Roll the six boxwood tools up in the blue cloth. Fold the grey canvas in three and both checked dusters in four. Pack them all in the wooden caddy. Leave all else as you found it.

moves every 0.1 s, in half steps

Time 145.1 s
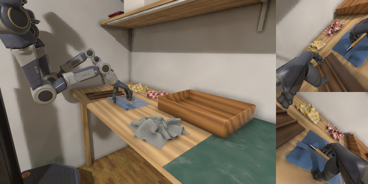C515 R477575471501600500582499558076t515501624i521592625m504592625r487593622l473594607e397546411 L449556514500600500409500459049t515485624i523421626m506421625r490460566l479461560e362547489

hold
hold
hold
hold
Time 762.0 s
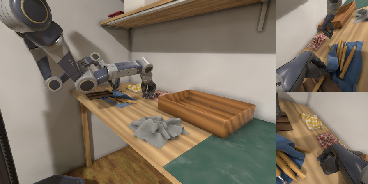C515 R513569473487599506541500591000t515548616i525552626m504547623r487551622l473553610e445532410 L462563499508599490401507493000t513456624i523448626m503448625r487453622l472451609e377548463

hold
hold
hold
hold
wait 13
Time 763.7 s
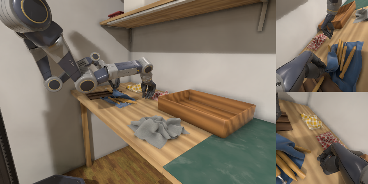C515 R513569473487599506541500591000t515548616i525552626m504547623r487551622l473553610e445532410 L462563499508599490401507493000t513456624i523448626m503448625r487453622l472451609e377548463

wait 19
Rt496493502
hold
Rm500503502
hold
Ri501503501
hold
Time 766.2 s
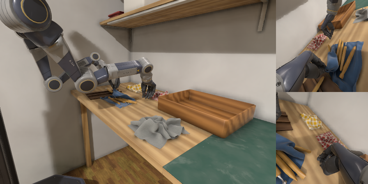C515 R513569473487599506541500591000t515547616i525552626m504546623r487551622l473553610e445532410 L462563499508599490401507493000t513456624i523448626m503448625r487453622l472451609e377548463

hold
hold
Ri499499499
Rt495495502i498498499
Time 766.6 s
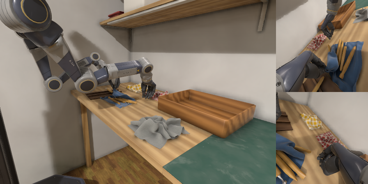C515 R513569473487599506541500591000t515546617i525554626m504547624r487551622l473553610e445532410 L462563499508599490401507493000t513456624i523448626m503448625r487453622l472451609e377548463

hold
Ri498499500
Rt495496502i498498500
hold
Rt495496502i499498499
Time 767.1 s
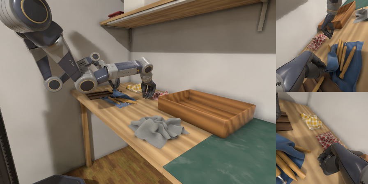C515 R513569473487599506541500591000t515546617i523553627m504547624r487551622l473553610e445532410 L462563499508599490401507493000t513456624i523448626m503448625r487453622l472451609e377548463

hold
hold
Rt495496502
hold
Ri499498499
Rt495496502
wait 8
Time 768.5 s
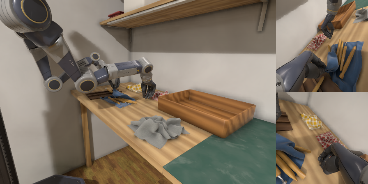C515 R513569473487599506541500591000t515547618i522553626m504548624r487551622l473553610e445532410 L462563499508599490401507493000t513456624i523448626m503448625r487453622l472451609e377548463

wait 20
Ri500498500
hold
hold
hold
hold
